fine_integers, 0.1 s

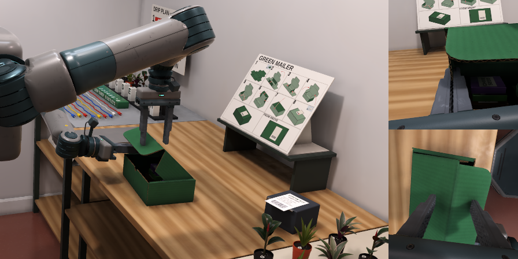R 567 67 182, 1 1 -100, -100 7 -1, 65. L 596 204 100, 99 -2 -12, -1 -100 7, 2. Base. Camera -158 -1354 721, 50 82 -29, 87 -49 11
56665,6651,18186,-21361,22895,-11,6464,59599,20426,9998,23115,507,20397,222,0,0,0

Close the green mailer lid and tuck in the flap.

57828,6378,15871,-20821,22303,-1482,5544,59748,20503,10070,23323,608,20183,7,-9,-7,-4
